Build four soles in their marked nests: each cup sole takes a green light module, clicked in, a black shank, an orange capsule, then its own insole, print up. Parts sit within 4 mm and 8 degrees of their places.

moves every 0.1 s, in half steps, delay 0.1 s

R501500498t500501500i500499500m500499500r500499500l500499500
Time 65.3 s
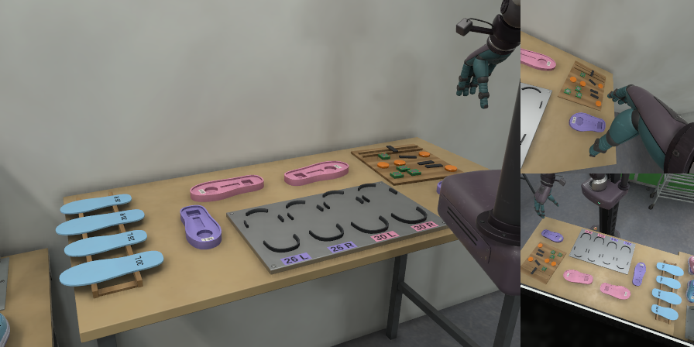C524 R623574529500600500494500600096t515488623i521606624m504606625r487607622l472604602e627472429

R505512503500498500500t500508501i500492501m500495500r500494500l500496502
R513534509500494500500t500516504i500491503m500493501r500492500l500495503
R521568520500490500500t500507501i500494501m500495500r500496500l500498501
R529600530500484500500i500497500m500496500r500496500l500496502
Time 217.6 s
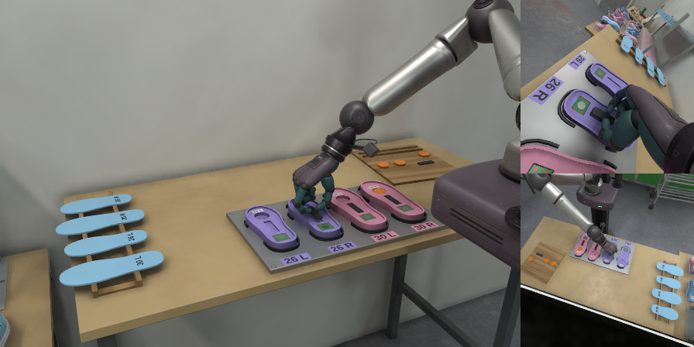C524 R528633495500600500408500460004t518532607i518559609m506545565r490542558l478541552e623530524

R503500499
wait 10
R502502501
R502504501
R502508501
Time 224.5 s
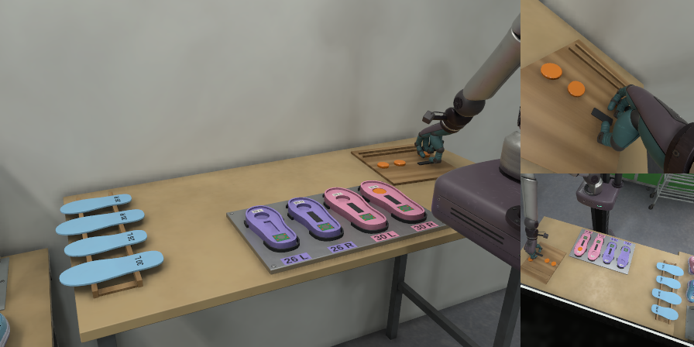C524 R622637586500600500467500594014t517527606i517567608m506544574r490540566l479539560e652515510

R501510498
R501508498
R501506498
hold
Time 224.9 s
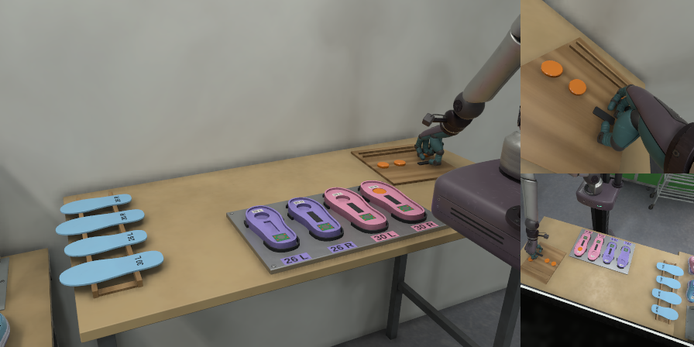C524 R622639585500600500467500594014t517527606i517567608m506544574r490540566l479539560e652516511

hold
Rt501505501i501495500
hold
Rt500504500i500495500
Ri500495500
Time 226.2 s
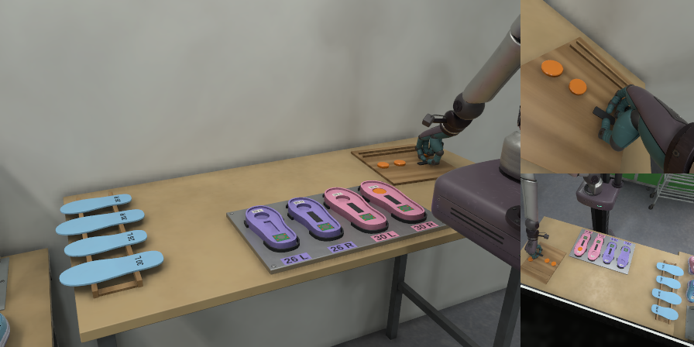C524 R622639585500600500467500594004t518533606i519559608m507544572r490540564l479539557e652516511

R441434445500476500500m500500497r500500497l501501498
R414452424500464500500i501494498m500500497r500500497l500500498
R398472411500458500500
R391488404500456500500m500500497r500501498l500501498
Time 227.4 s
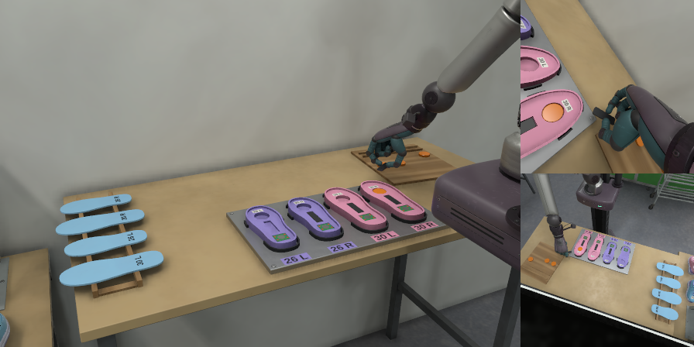C524 R579628549500600500419500559004t518533607i519559609m507544565r490542558l478541552e645504505

R391498399500456500500
R391498399500456500500
R388498400499456502500
R388500400499456502500
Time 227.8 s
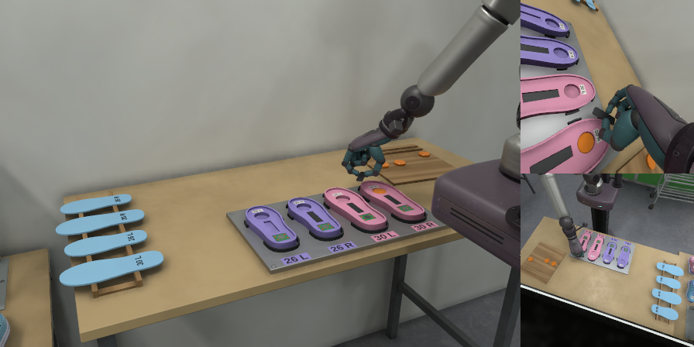C524 R561628533501600501407500537004t518533607i519559609m507544565r490542558l478541552e634503507

R390500401499456502500
R390500401500456500500
R390498401500456500500
R390498401500456500500
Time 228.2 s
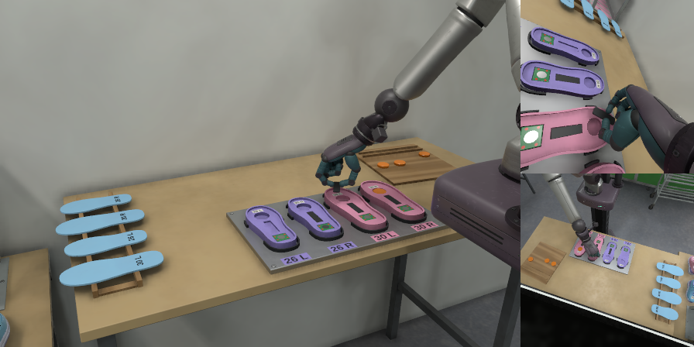C524 R542628518500600500401500514004t518533607i519559609m507544565r490542558l478541552e622505510

R390498401500454500500e434544525
R391498399499454502500
R392498402499456502500
R393500403499458502500
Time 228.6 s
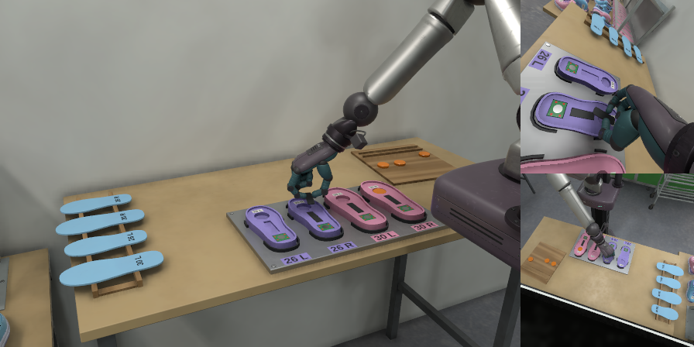C524 R524628502500600500401501488004t518533607i519559609m507544565r490542558l478541552e610511513

R398506408500458500500
R418516425500466500500
R445524447500474500500
R472524471
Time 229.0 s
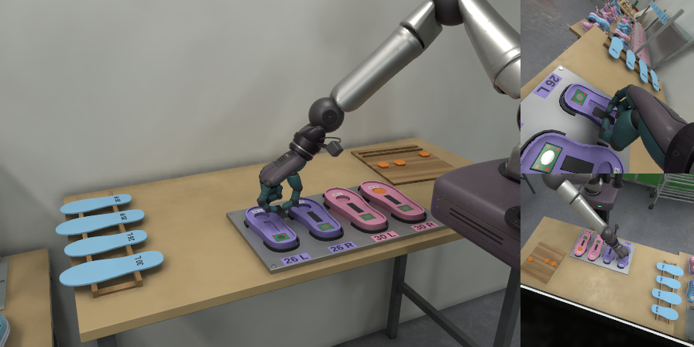C524 R507629487501600500406501466004t518533607i519559609m507544565r490542558l478541552e598521517

R491520488
R499512497
hold
hold
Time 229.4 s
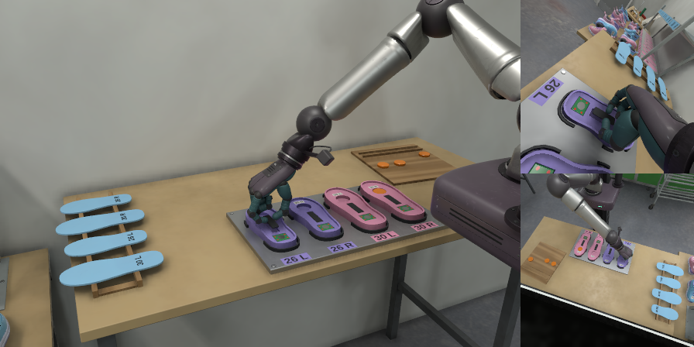C524 R503632484501600500408501460004t518533607i519559609m507544565r490542558l478541552e594526518

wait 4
R504498500
hold
hold
hold
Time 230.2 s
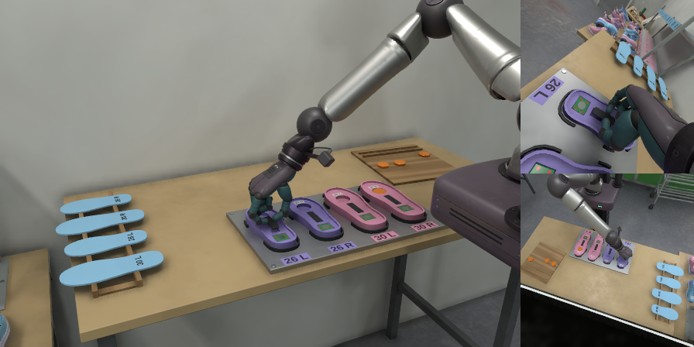C524 R504633484500600500408500460004t518533607i519559609m507544565r490542558l478541552e594527518

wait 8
R503502499
R503504499i501494496m500501499r500501499
R503508499500502500500
R503508499
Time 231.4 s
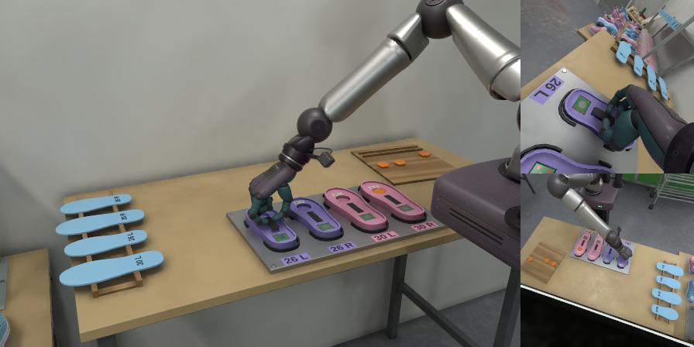C524 R504633484500600500408501460004t518533607i519559609m507545564r490542557l478541552e594527518

R503508499
hold
hold
hold
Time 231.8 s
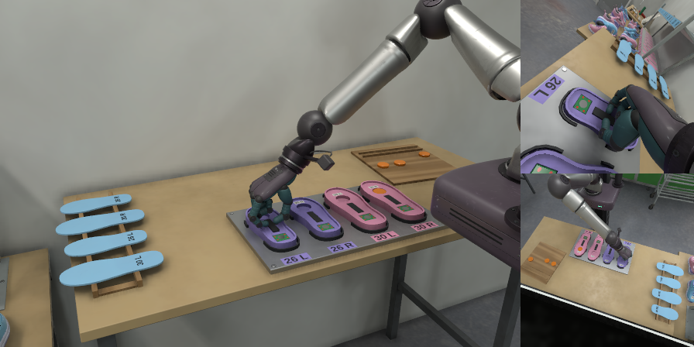C524 R504635484500600500408501461004t518532607i519559608m507545564r490542557l478541552e593527517

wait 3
Rt499502499i500497498
Rt500500499i500499500
Rt500498500i500502500
Rt500496500i500504500
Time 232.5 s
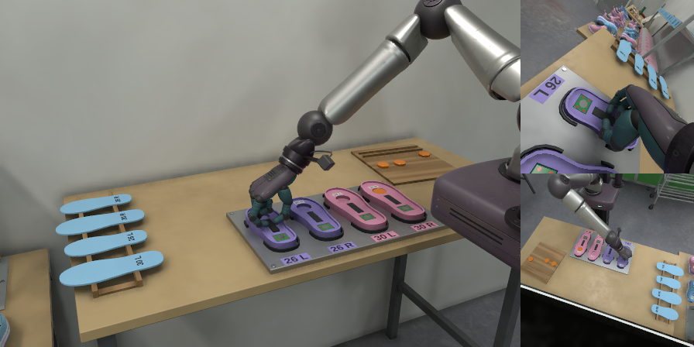C524 R504635484500600500408501461005t518532607i518559608m507545564r490542557l478541552e593527518

Rt500497500
Rt500499500
R504488502t499491500i498514500m500499503r500499502l500499502
R510468507i498516499m500499506r500497503l500498503
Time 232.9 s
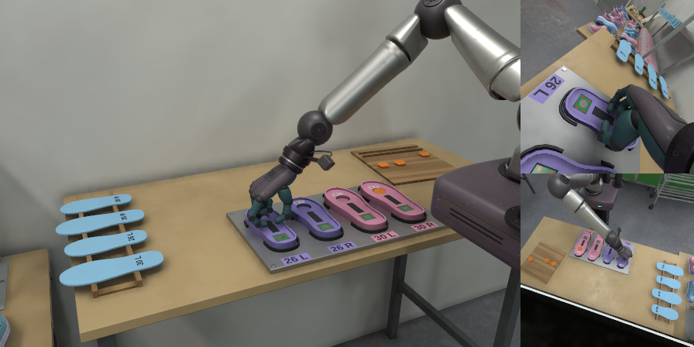C524 R504635484500600500408500461010t518529607i518562608m507545564r490542557l478541552e593527518

R530454525499504502500t499493500i498510499m500500506r500499506l500499502
R557456554499510502500i499501500m500500506r500500505l501498503
R586470581500518500500i500498500r500500504l501498503
R600484596500520500500m500499503r500500502
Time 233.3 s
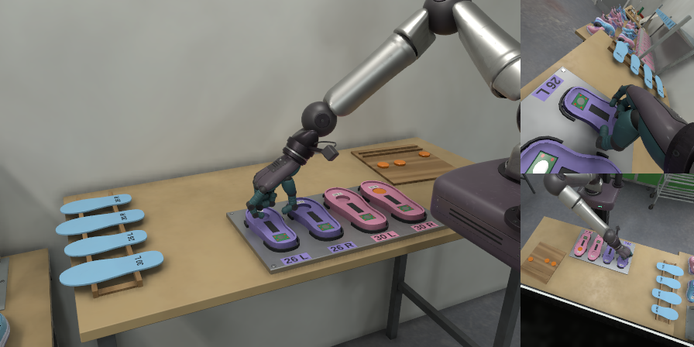C524 R507630488500600500407500462025t517520607i516576607m507544571r490541563l478539555e600524518

R606494599500522500500i500499500r500500502l500500502
R607498601500522500500e630512512
R607498601500522500500e633518506
R607498601500522500500l500501501
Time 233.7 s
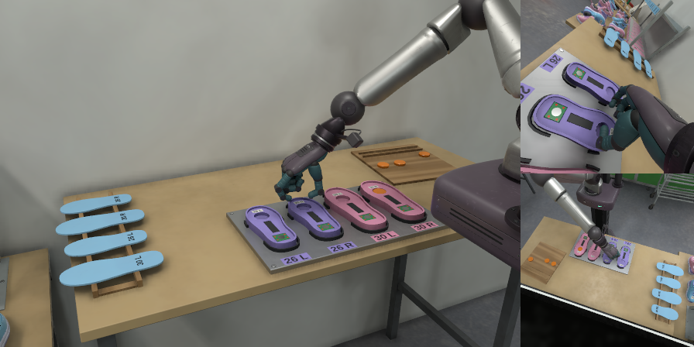C524 R523628503500600500404500474024t516520607i516574608m507543574r490540566l478538558e619523521

R607500600500520500500
R607500601500520500500
R607500601501522498500
R607498601501522498500
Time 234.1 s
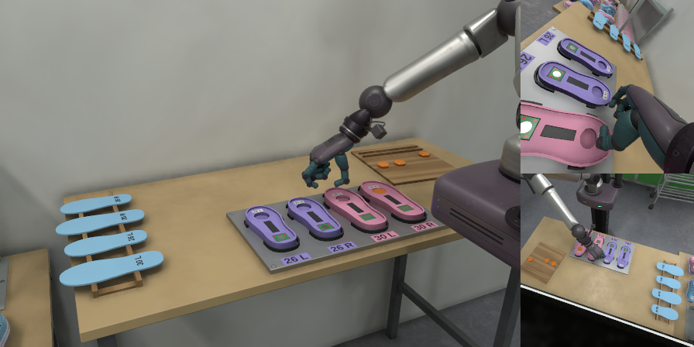C524 R540628520500600500401500485024t516520607i516574608m507543574r490540566l478539559e640527520

R607498601501522498500
R607500601500522500500e598538471
R607500601500520500500
R607500601500522500500
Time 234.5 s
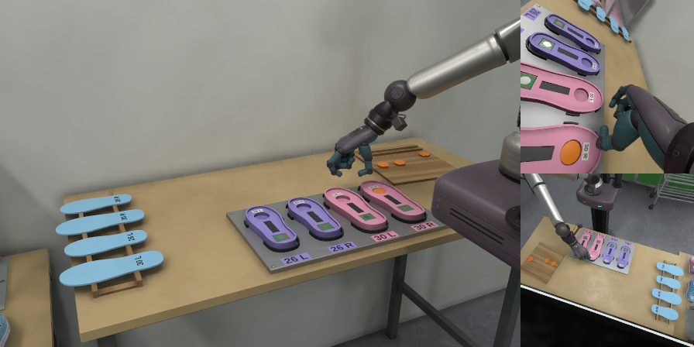C524 R557628536500600500400500497024t516520607i516574608m507543574r490540566l478539559e657531516

R607498601500522500500
R605498600500522500500
R605498600500520500500
R605500600500520500500e544536478
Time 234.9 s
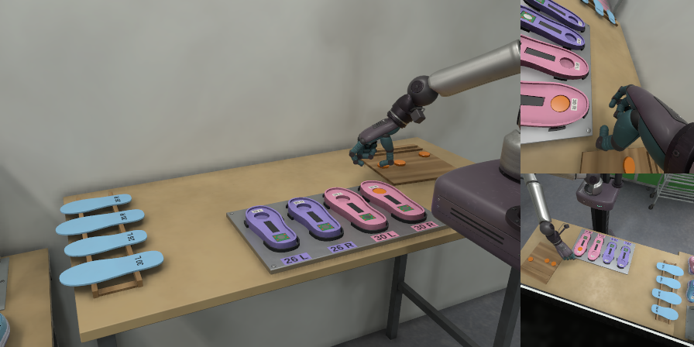C524 R575628553500600500400500510024t516520607i516574608m507543574r490540566l478539559e669537511

R606500603501522498500e537538482
R605500600501522498500e527534488
R605498600501522498500
R605498600500522500500
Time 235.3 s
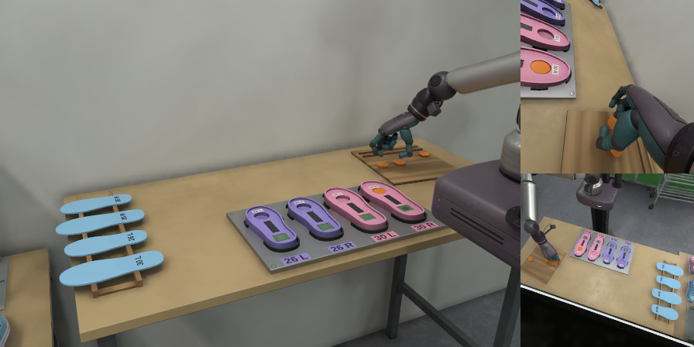C524 R592628569500600500402500521024t516520607i516574608m507543574r490540566l478539559e675543507

R605498600502522501500
R605500600502522501500
R603504599501522498500
R600514596501520498500e485548519
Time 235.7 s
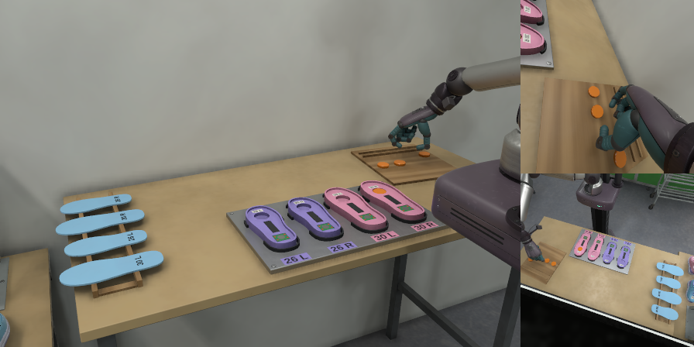C524 R609628586500600500406500533024t516520607i516574608m507543574r490540566l478539559e677548507

R582526579501518498500
R557542554501514498500
R529544527501510498500
R510534510
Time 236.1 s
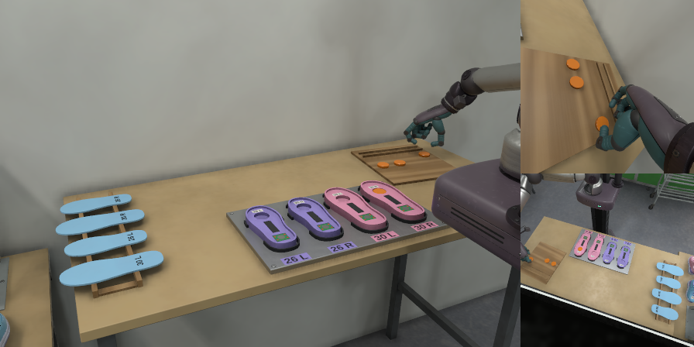C524 R623631600500600500410500543024t516520607i516574608m507543574r490540566l478539559e675555510

R504520502
R501508498
hold
hold
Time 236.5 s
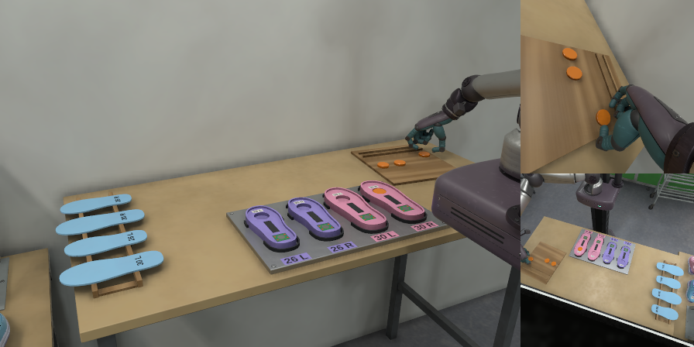C524 R625636601500600500411500545024t516520607i516574608m507543574r490540566l478539559e674558511

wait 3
R497498496
hold
hold
R497498496
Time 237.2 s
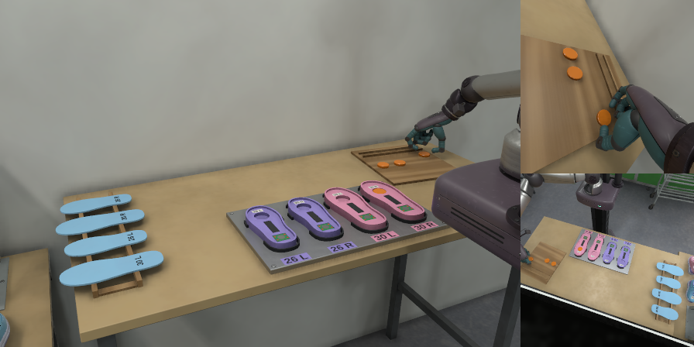C524 R624636601501600500411501545024t516520607i516574608m507543574r490540566l478539559e674558511

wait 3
R498502499
R498506499
R498510499
R501512498
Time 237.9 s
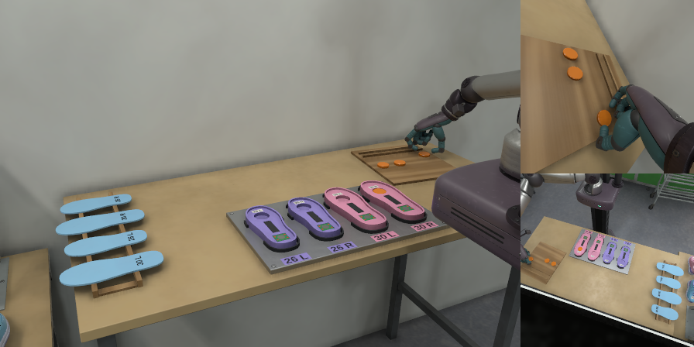C524 R624637601501600500411501545024t516520607i516574608m507543574r490540566l478539559e674558511

R501510498
hold
R498502499
hold
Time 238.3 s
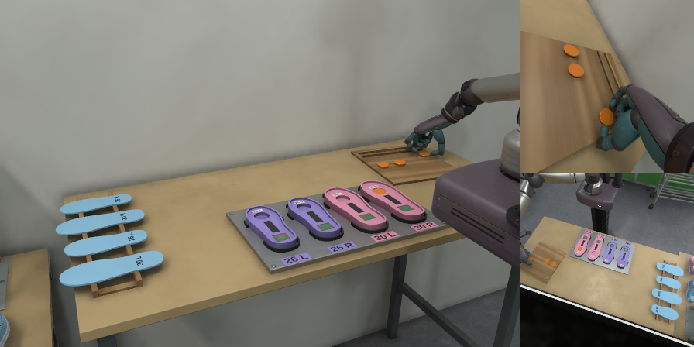C524 R624639601501600500411501545024t516520607i516574608m507543574r490540566l478539559e673559511

Rt501504500i501495500
hold
Rt501505499i501495500
Ri500495500
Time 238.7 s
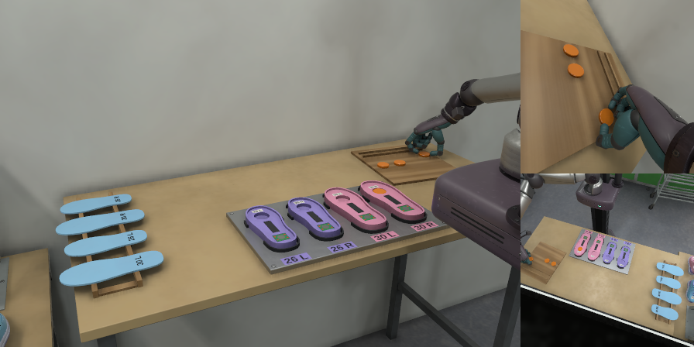C524 R624639601501600500411501545018t517523607i517570608m507543574r490540566l478539559e673559511

Rt500502500i500495500
Rt499499499i500498499
Rt500502499i501497498m500500497r500500497l501500498
hold
R499484497t500505499i500496499m500500497r500500497l501501497
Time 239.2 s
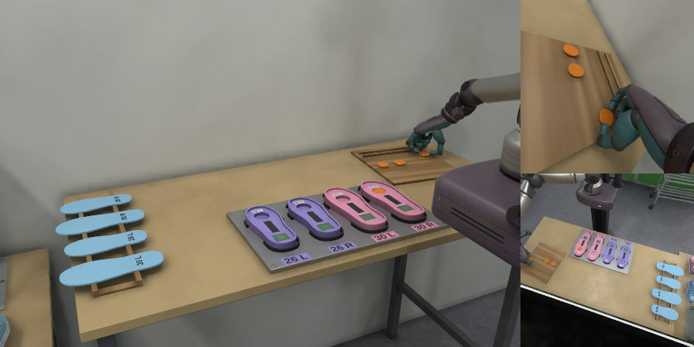C524 R624639601501600500411501545017t517523606i517567607m507543573r490540565l478539559e673559511

R498460495t500504499m500500497r500500497
R482440479m500500497l500500498
R457432449502502501500i501495498m500500497r500500497l500500498
R430446419500504500500e529426468
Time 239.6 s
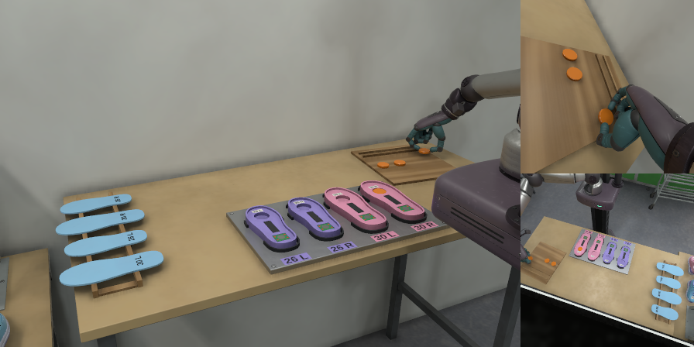C524 R624635601501600500411501545016t517524607i517568608m507543569r490540561l479540555e674556511

R412466398500506500500m500500497r500501498l500501498
R402484387499508502500
R399494384
R398498383499506502500m500501499r500501499l500501499
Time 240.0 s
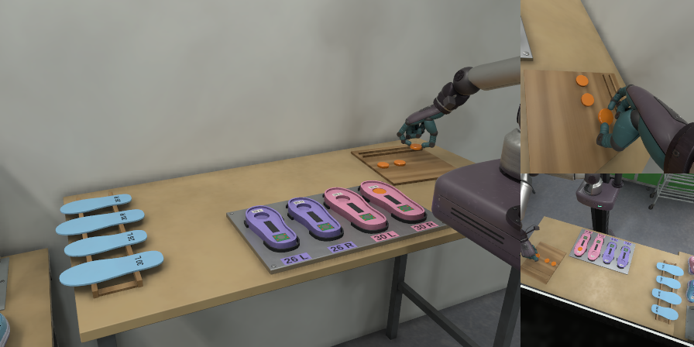C524 R611628587501600500412500547016t517524607i517568608m507543566r490541559l478541553e678543506

R398500383500506500500
R398500383500506500500
R399500384500506500500
R399498384500506500500
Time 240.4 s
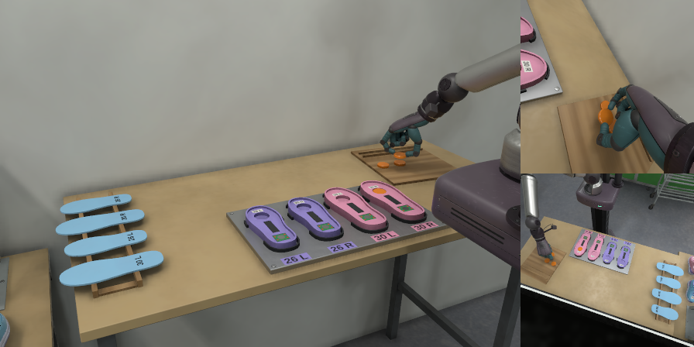C524 R595628569500600500414500551017t517524607i517568608m507544565r490542558l478542552e672528505

R399498384500506500500
R398498383500506500500
R399498384499506502500
R401498385499506502500
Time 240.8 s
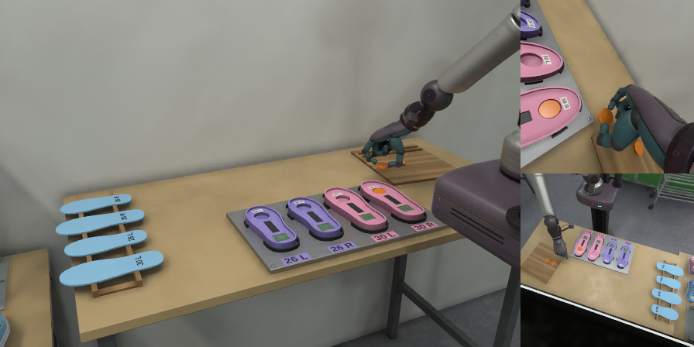C524 R578628550501600500415500553017t517524607i517568608m507544565r490542558l478542552e651509506

R402496387500508500500
R402498387
R401500389501506498500
R415508401500506500500
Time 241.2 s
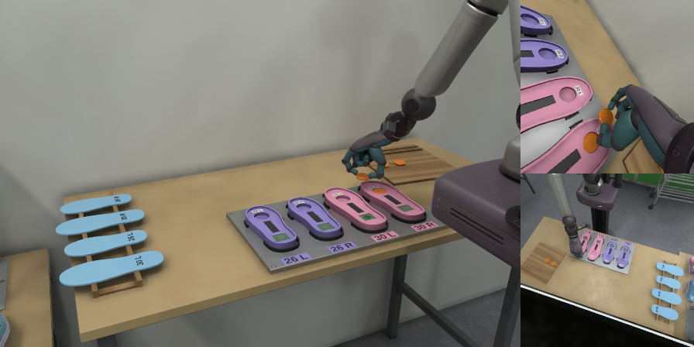C524 R562628532500600500418500557017t517524607i517568608m507544565r490542558l478542552e619496501

R436520424
R462526452
R481526476
R494518490
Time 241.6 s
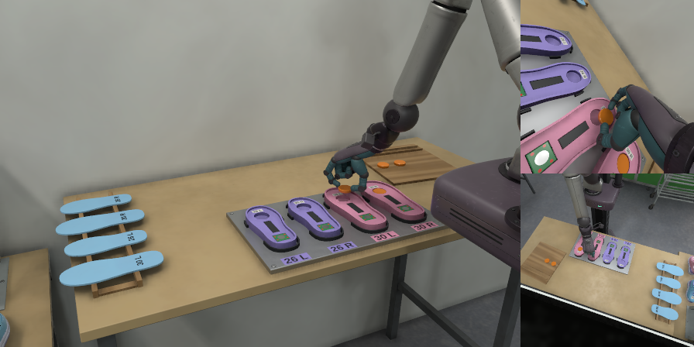C524 R550630519500600500419500559017t517524607i517568608m507544565r490542558l478542552e598495495

hold
hold
R501500498
hold
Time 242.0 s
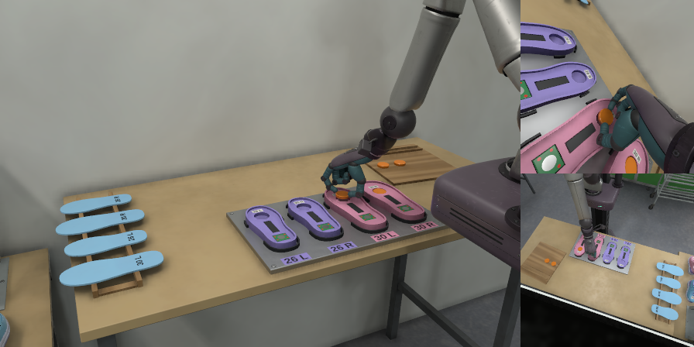C524 R549633518500600500419500559017t517524607i517568608m507544565r490542558l478542552e595496496

hold
hold
R503500499
R504500500
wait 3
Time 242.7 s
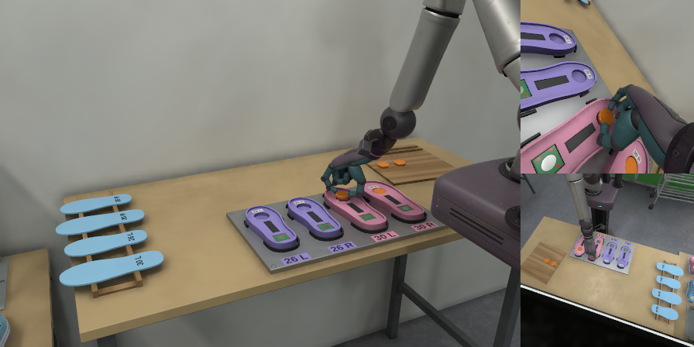C524 R549633518500600500419500559017t517524607i517568608m507544565r490542558l478542552e595497496

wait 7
R503502499
R504506500
R504510500
R503512499
hold
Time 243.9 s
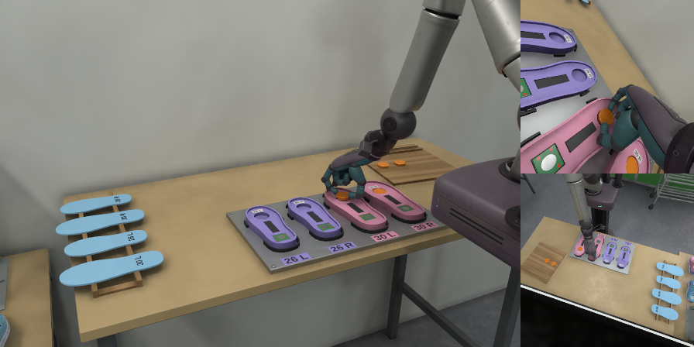C524 R549634518500600500419500559017t517524607i517568608m507544565r490542558l478542552e595497497

hold
R503500499
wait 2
Rt500502499i500498499
Rt501500500i500499500
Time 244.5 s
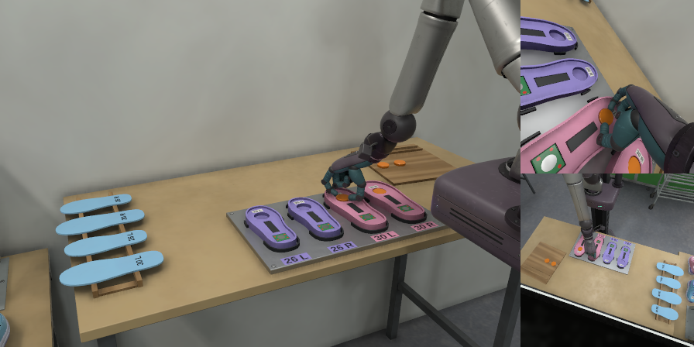C524 R549635518500600500419500559017t517524607i517568608m507544565r490542558l478542552e595498498

Rt500498500i500502500
Rt499496500i500504500
Rt499497500m500500502r500499502l500499501
Rt500499500m500499505
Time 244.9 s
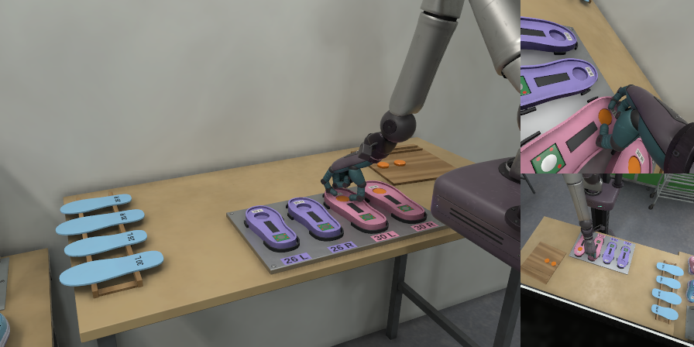C524 R549635518500600500419500559021t517521607i517571608m507544565r490542558l478542552e595498498

R504488500t499499500i499503500m500500506l501498503
R508466507m500500506r500500502l500499503
R524454527502502501500m500500504
R550456559m500500503r500500502l500500502
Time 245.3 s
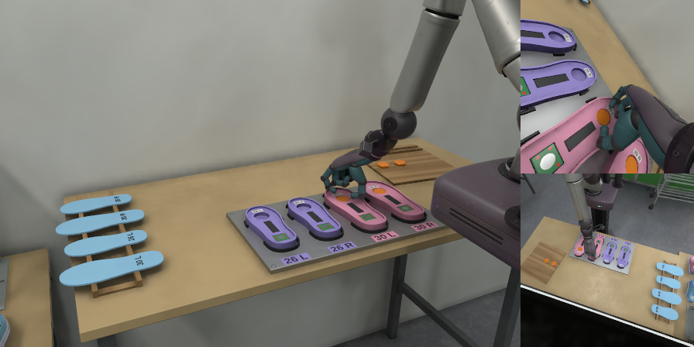C524 R549633519500600500419500559024t516520607i516574608m507544572r490541561l478540555e596497497

R573470588500504500500r500500502
R588484607500506500500r500500502l501500502
R591492613r500500502
R593496614500506500500r500500502l500500502
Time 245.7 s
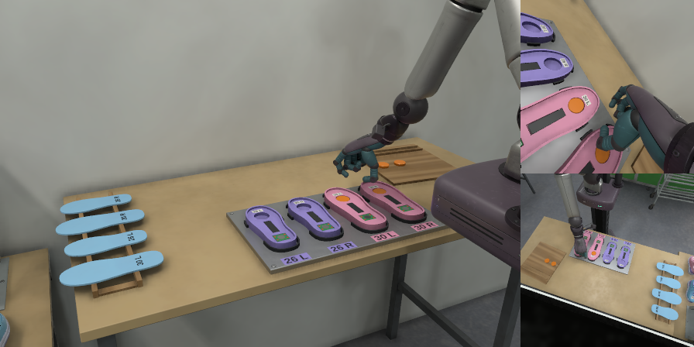C524 R560628532500600500420500561024t516520607i516574608m507544574r490541563l478540558e611495499

R593498614r500500502
R593498614500504500500
R593498614500504500500r500499501
R593498614502506501500
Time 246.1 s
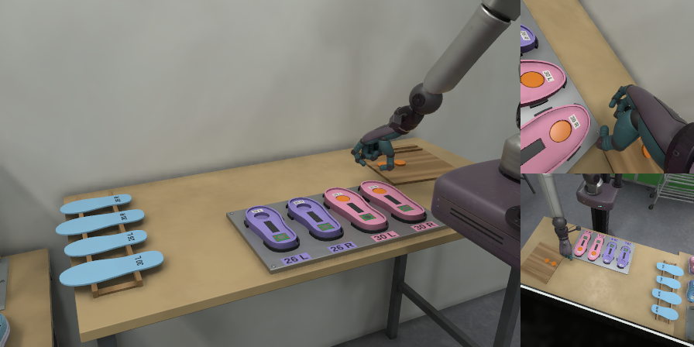C524 R575628550501600500422501562024t516520607i516574608m507544574r490541565l478540559e634501505

R593498614502506501500
R593498614502506501500
R590504611500506500500
R588514607
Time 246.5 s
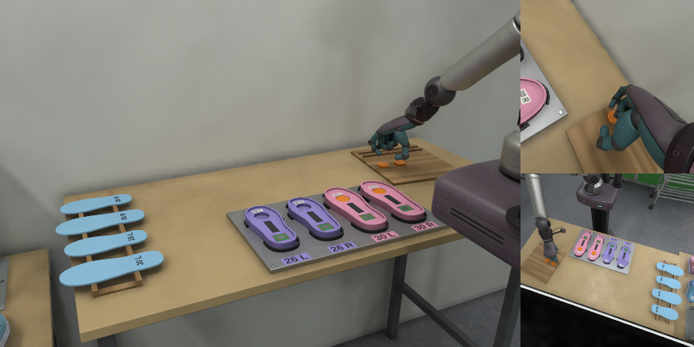C524 R589628569500600500424500564024t516520607i516574608m507544574r490540566l478540559e657515507

R572528589500504500500
R550542559
R525544530
R509534509
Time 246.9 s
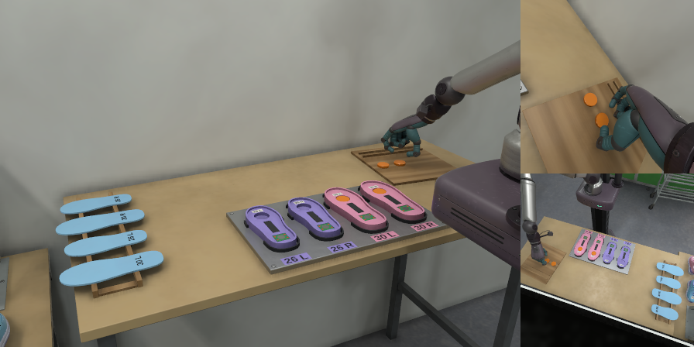C524 R601633583500600499425500566024t516520607i516574608m507544574r490540566l478540559e668531509

R502520501
hold
hold
R498500499
